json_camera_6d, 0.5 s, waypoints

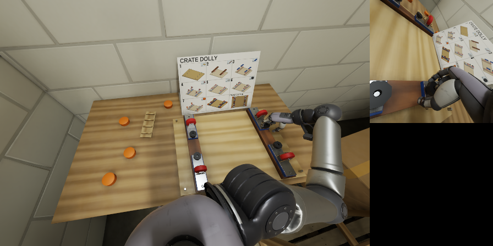R 408 23 609, 0 54 84, -80 -50 32, 25, tips 13 13 104, 15 65 105, 5 37 63, -8 34 55. Base. Head -23 57. Camera 593, 0 -54 -84
{"arm": {"position": [0.408, 0.023, 0.609], "rotation": [-0.598, 0.672, -0.437, -0.802, -0.503, 0.323], "gripper": 0.025, "thumb": [0.013, 0.013, 0.104], "index": [0.015, 0.065, 0.105], "middle": [0.005, 0.037, 0.063], "ring": [-0.008, 0.034, 0.055]}, "base": [0.000, 0.000, 0.000], "head": [-0.398, 0.999]}

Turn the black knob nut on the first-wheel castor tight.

{"arm": {"position": [0.405, 0.008, 0.619], "rotation": [-0.601, 0.671, -0.433, -0.799, -0.507, 0.324], "gripper": 0.026, "thumb": [0.013, 0.013, 0.104], "index": [0.013, 0.066, 0.105], "middle": [0.005, 0.037, 0.063], "ring": [-0.008, 0.034, 0.055]}, "base": [0.000, 0.000, 0.000], "head": [-0.399, 0.999]}
